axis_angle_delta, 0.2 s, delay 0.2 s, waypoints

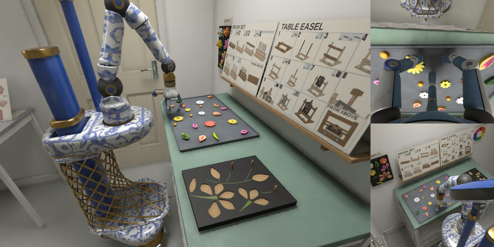R 347 68 42, 0 0 -100, 46 89 0, 43, tips 0 -30 146, 26 15 146, -26 15 146. Base. Camera 262 -858 470, 14 86 -49, 98 -19 -6

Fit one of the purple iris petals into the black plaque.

position: -0.1 0.0 -1.5; gripper: 4.4; thumb: 0.0 -0.1 0.0; index: 0.0 0.0 0.0; middle: 0.0 0.0 0.0
base: 0.0 0.0 -0.1
